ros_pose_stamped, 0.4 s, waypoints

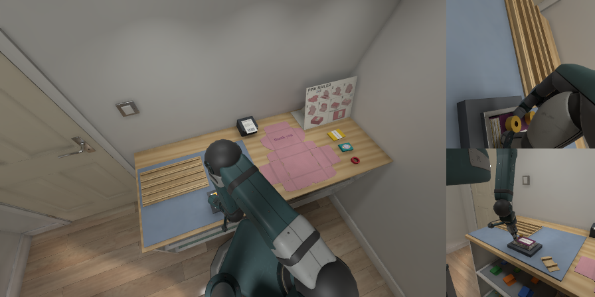R 229 346 73, 28 -2 -96, 10 99 1, 10, tips 15 30 124, 16 65 125, 7 44 68. Base. Head 26 57. Camera 3 204 1023, 48 24 -84, 44 -90 0
pose: {position: {x: 0.2288, y: 0.3465, z: 0.0729}, orientation: {x: 0.051, y: 0.989, z: -0.001, w: 0.141}}
gripper: {position: 0.0098}
thumb: {thumb_x: 0.0153, thumb_y: 0.0298, thumb_z: 0.1236}
index: {index_x: 0.0156, index_y: 0.0651, index_z: 0.1253}
middle: {middle_x: 0.0068, middle_y: 0.0440, middle_z: 0.0679}
base: {forward: 0.0000, left: 0.0000, turn_left: 0.000}
head: {pan: 0.456, tilt: 1.001}

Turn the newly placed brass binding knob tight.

pose: {position: {x: 0.2259, y: 0.3460, z: 0.0719}, orientation: {x: -0.141, y: 0.931, z: 0.050, w: 0.334}}
gripper: {position: 0.0000}
thumb: {thumb_x: 0.0163, thumb_y: 0.0394, thumb_z: 0.1213}
index: {index_x: 0.0166, index_y: 0.0551, index_z: 0.1224}
middle: {middle_x: 0.0062, middle_y: 0.0429, middle_z: 0.0706}
head: {pan: 0.454, tilt: 1.000}
